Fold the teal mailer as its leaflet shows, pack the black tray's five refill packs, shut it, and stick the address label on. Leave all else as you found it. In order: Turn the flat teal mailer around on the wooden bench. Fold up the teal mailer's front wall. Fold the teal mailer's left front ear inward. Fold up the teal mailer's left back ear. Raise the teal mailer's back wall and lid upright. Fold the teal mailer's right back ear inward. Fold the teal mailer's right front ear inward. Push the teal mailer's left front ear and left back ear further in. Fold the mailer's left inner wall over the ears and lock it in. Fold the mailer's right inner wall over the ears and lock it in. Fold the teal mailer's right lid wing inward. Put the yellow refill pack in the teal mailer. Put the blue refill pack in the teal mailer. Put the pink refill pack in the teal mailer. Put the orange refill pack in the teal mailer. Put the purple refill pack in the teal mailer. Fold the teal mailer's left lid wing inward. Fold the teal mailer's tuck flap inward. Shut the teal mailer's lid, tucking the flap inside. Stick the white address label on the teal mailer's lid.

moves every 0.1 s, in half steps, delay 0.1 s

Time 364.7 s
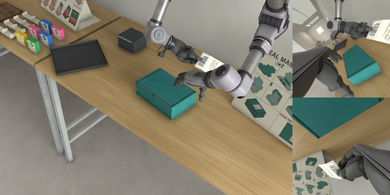C543 R553727556596507473503594535000t515541624i521552626m505551625r488543555l472541551e528644616 L541727509482597519567526431092t515507625i525400626m505400625r484400622l462404606e614661534

R473502477463470527500
R472502478465470526500
R474500482471476521500
R481500487480482517500
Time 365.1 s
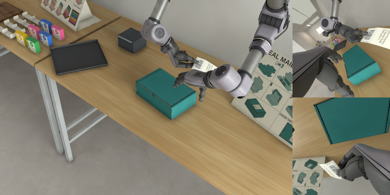C543 R548727553598520490481598510000t515541624i521552626m505551625r488543555l472541551e528644616 L541727509482597519567526431092t515507625i525400626m505400625r484400622l462404606e614661533

R490500493490490510500
hold
hold
hold
